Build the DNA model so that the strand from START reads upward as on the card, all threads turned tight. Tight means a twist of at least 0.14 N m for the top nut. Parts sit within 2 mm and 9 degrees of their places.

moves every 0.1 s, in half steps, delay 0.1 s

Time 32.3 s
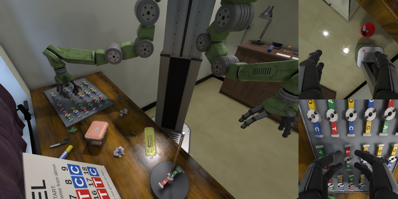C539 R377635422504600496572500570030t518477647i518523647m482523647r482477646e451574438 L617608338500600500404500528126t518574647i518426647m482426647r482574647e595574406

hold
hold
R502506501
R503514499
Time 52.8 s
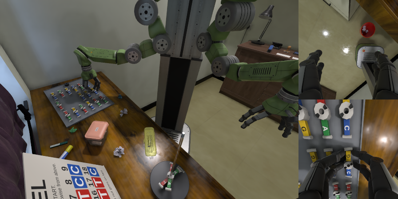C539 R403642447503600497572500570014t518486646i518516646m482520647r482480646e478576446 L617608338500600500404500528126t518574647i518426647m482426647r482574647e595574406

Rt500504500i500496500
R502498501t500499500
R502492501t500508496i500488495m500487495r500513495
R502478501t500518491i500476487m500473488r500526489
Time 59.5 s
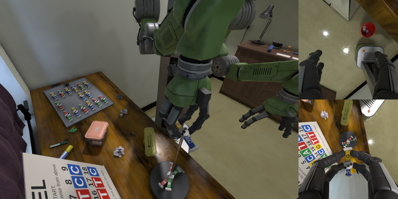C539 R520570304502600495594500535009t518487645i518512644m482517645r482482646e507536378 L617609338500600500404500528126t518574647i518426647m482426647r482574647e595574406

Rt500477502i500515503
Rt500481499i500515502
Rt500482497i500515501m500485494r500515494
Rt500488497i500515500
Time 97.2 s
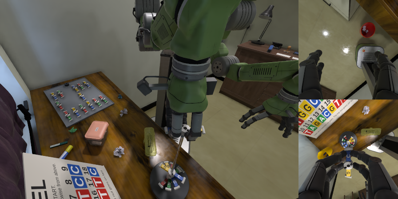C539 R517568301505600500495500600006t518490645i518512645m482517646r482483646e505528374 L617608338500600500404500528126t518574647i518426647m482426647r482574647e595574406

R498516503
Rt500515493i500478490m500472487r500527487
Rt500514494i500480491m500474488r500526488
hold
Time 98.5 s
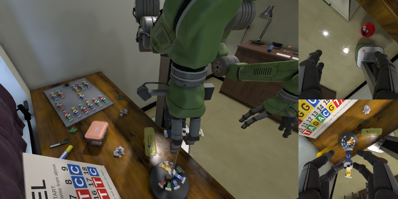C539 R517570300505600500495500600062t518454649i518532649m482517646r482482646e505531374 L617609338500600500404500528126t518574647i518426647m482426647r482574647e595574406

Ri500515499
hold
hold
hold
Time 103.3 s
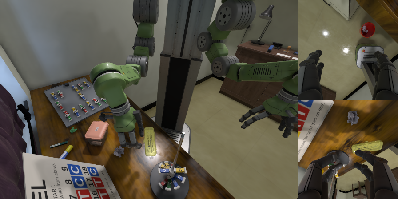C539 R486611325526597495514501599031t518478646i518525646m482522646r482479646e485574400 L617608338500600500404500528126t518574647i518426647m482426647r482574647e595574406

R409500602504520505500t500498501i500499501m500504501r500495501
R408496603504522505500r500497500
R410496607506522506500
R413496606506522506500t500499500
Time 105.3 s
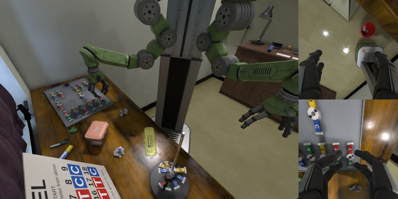C539 R424633423504600495571501570030t518477647i518523647m482522646r482477647e495584445 L617608338500600500404500528126t518574647i518426647m482426647r482574647e595574406

R499508502
hold
hold
R501498503
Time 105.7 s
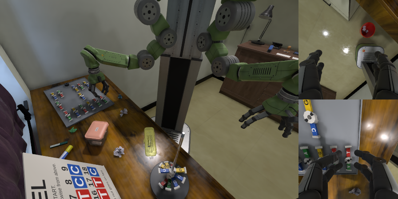C539 R424635425504600496572500570030t518477647i518523647m482522646r482477647e495585445 L617608338500600500404500528126t518574647i518426647m482426647r482574647e595574406

R501500503
R503506502
R505514499
R503524499
R502530501
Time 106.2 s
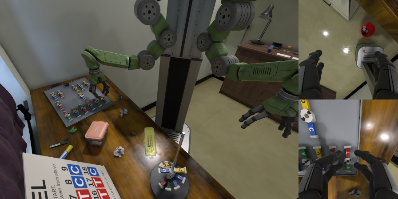C539 R424637425504600496572500570030t518477647i518523647m482522646r482477647e495585445 L617608338500600500404500528126t518574647i518426647m482426647r482574647e595574406

R502526501
R502518501
hold
R499502502
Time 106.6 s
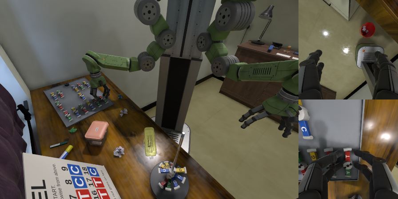C539 R424642425504600496572500570030t518477647i518523647m482522646r482477646e496588446 L617608338500600500404500528126t518574647i518426647m482426647r482574647e595574406

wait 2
Rt500503500i500497500m500498500r500503500
Rt500505500i500495500m500495500r500505500
R499502502
Rt500505500i500495500m500495500r500505500
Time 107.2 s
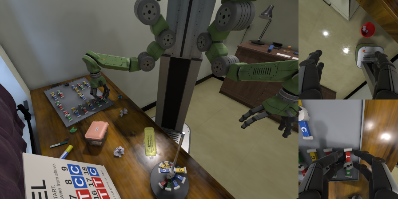C539 R424642425504600496572500570025t518480646i518521647m482521646r482479647e496588446 L617608338500600500404500528126t518574647i518426647m482426647r482574647e595574406

R501502503499498502500t500505500i500495500m500501500r500501500
Rt500505500i500495500m500501500r500500499
Rt500505500i500495500
R500502500t500504499i500494498m500492498r500508498
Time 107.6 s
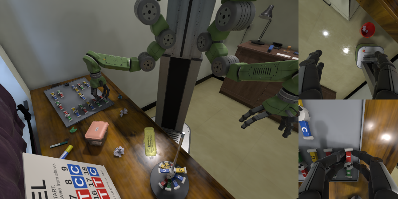C539 R424642425503600496571500570014t518486647i518516647m482520647r482481646e496588446 L617608338500600500404500528126t518574647i518426647m482426647r482574647e595574406

Rt500512494i500481491m500478491r500521492
R500500500t500520488i500470483m500467483r500533484
R500496500t500522487i500468481m500464480r500536480
R499488502i500469482m500465481
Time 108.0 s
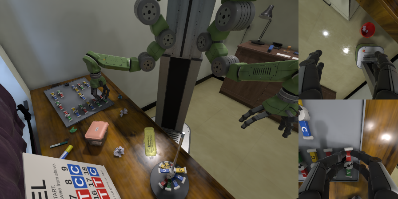C539 R424642425503600496571500570006t518490645i518512645m482518646r482483646e496588446 L617608338500600500404500528126t518574647i518426647m482426647r482574647e595574406

R501476503t500514493i500477488m500472487r500527487
R501466498t500513494i500479490m500474489r500525489
R500462484501504498500
R498458464501510498500m500474488r500525488
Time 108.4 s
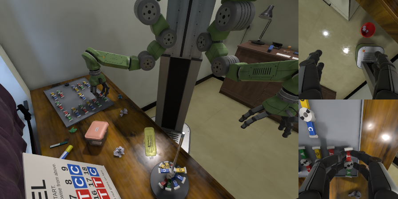C539 R424637424503600496571501570006t518490645i518512645m482518646r482483646e496586446 L617608338500600500404500528126t518574647i518426647m482426647r482574647e595574406

R498456445498514499500
R500456430498518499500
R505456417498524499500t500515493i500478489m500472487r500527487
R512454407498528499500
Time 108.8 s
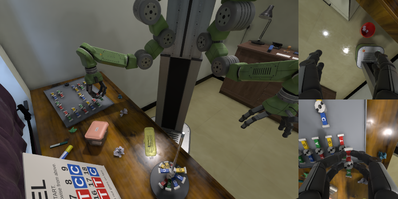C539 R424629414503600496578500563006t518490645i518512645m482518646r482483646e492584444 L617608338500600500404500528126t518574647i518426647m482426647r482574647e595574406

R518452399497532498500t500517491i500474486m500469484r500530484e473480475
R524450393497534498500t500519489i500471484m500466481r500534481e475470471
R533450391498536499500t500520489i500470483m500464481r500535480
R541450389497538501500m500465481
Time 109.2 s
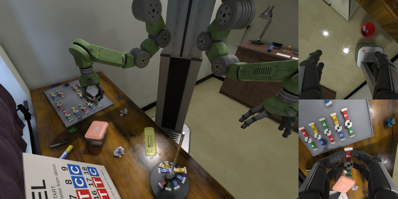C539 R428617389503600494591500541006t518490645i518512645m482518646r482483646e486579438 L617608338500600500404500528126t518574647i518426647m482426647r482574647e595573406

R546448388496540500500
R551446388497542498500
R557446390498542499500
R562446393497542501500
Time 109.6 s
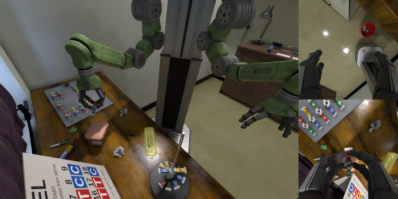C539 R439607365501600493599500512006t518490645i518512645m482518646r482484646e481576428 L617608338500600500404500528126t518574647i518426647m482426647r482574647e595574406

R564442396497542501500
R569440401498542499500
R573436406498542499500
R577434411498540499500
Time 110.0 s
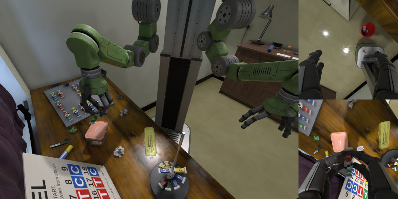C539 R453595343498600494598501481005t518490645i518512645m482518646r482484646e481567413 L617608338500600500404500528126t518574647i518426647m482426647r482574647e595573406

R581430416498538499500
R583428419498536499500
R587430424496534500500
R593432427496532500500
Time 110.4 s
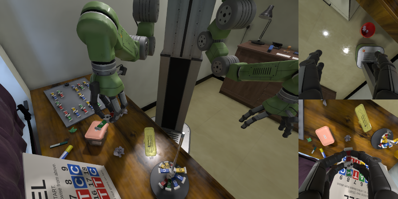C539 R471580325496600495589501454005t518490645i518512645m482518646r482484646e485552399 L617608338500600500404500528126t518574647i518426647m482426647r482574647e594574406

R596434434498528499500
R600436439498526499500
R599446447498524499500
R598456456498522499500
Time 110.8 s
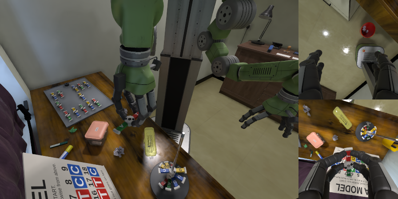C539 R492567311495600495577501437005t518490645i518512645m482518646r482484646e494538386 L617608338500600500404500528126t518574647i518426647m482426647r482574647e594574406

R596472469496518500500
R592486478496516500500
R582500488498514499500
R571508494499510497500i500471484m500464480r500536479
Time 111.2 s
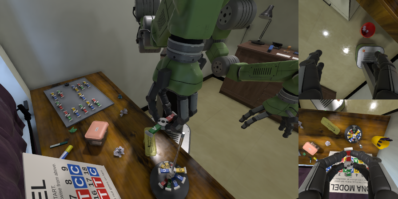C539 R513562304494600495568501427005t518490645i518512645m482518646r482484646e505531378 L618608338500600500404500528126t518574647i518426647m482426647r482574647e594573406

R557514499500508496500
R541514501500506496500t501517491i500474487m500467483r500533482
R521512503t501512494i500481491m500474488r500526487
R507508504
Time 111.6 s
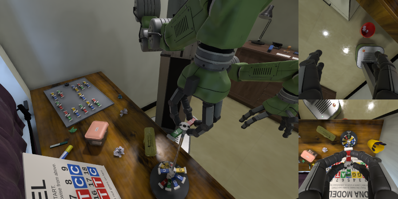C539 R524565303495600497564500423006t519490645i518512645m482518646r482484646e511532375 L618609338500600500404500528126t518574647i518426647m482426647r482574647e594573406

hold
hold
hold
R496500502500502500500
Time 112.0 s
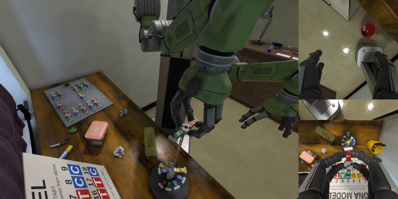C539 R525566303496600496564500423006t519490645i518512645m482518646r482483646e511533375 L617608338500600500404500528126t518574647i518426647m482426647r482574647e594573406

R495502501500504500500
R495506501
R496510502
R498516503
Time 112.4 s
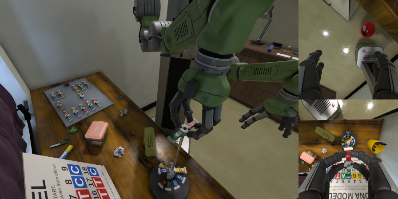C539 R524567303496600497562500422006t519490645i518512645m482518646r482483646e511534375 L617609338500600500404500528126t518574647i518426647m482426647r482574647e594573406

R500516504
hold
R499502502
hold
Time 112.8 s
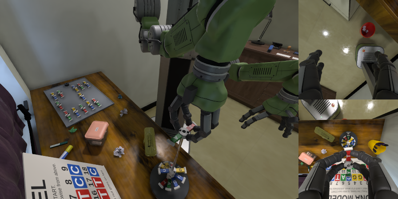C539 R524570303496600497562500422006t519490645i518512645m482518646r482483646e511537375 L617609338500600500404500528126t518574647i518426647m482426647r482574647e594573406

R498498503t500512495i500481492r500527486
Rt500495500i500501499
Rt500484502i500508500m500480492r500519492
Rt500477505i500514504
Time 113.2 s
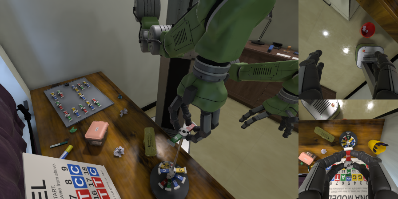C539 R524570303496600497562500422010t519487645i518513645m482518646r482483646e511537375 L617608338500600500404500528126t518574647i518426647m482426647r482574647e594573406

Rt500477503i500514503
Rt500477501i500515503
Rt500482498i500515501
Rt500484497i500515501m500484494r500515494
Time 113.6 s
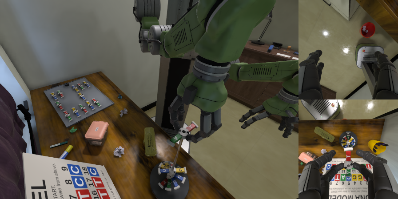C539 R524570303496600497562500422057t519457649i518530648m482518646r482483646e511537375 L617609338500600500404500528126t518574647i518426647m482426647r482574647e594573406

Rt500491498i500515500
Rt500496499i500515500
hold
hold
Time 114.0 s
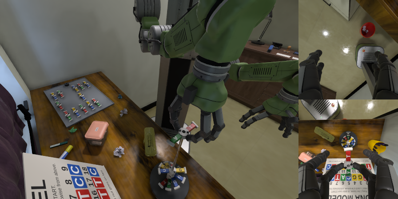C539 R524570303496600497562500422086t519446647i518548649m482518646r482482646e511537375 L617609338500600500404500528126t518574647i518426647m482426647r482574647e594573406

hold
R498508503499500502500
R498520503498500503500
R500536504493500508500e506536513
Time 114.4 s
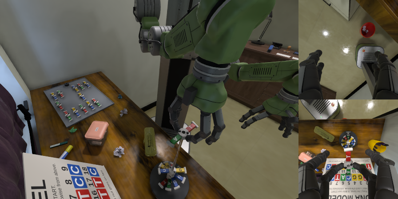C539 R524571303495600496562500422090t519446647i518552649m482518646r482482646e511538375 L617608338500600500404500528126t518574647i518426647m482426647r482574647e594573406

R500552504489502514500e511548525
R500570504483502520500
R501582505480500525500
R500594507478500529500
